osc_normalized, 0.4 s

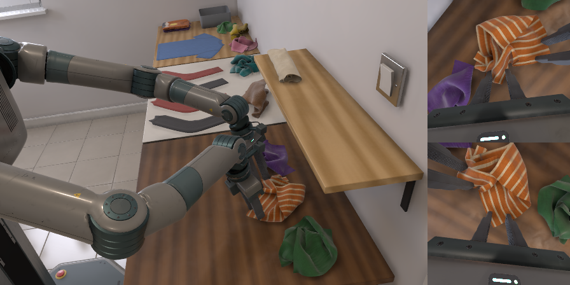R 755 -86 776, 24 10 -97, 37 -93 0, 36. L 802 36 777, 25 -23 -94, -67 -74 0, 35. Base. Camera 643 -810 1528, 2 83 -56, 99 -10 -11

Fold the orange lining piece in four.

[0.003, 0.000, -0.011, 0.000, 0.000, 0.000, 0.54, -0.002, 0.001, -0.004, 0.000, 0.000, 0.000, 0.55, 0.000, 0.000, 0.000]
